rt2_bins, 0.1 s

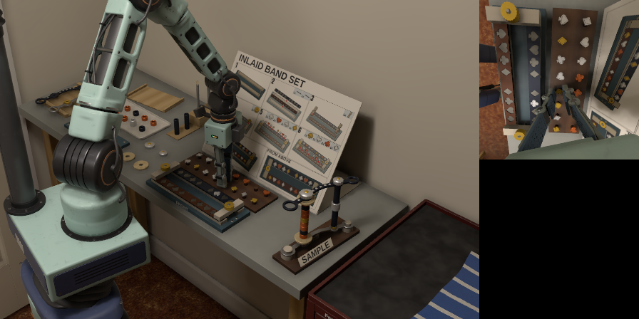R 430 134 37, 0 0 -100, 86 52 0, 18. Base. Camera -340 -1125 1093, 45 69 -56, 84 -54 0

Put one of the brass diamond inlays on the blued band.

0 127 128 131 128 128 128 227 128 128 128
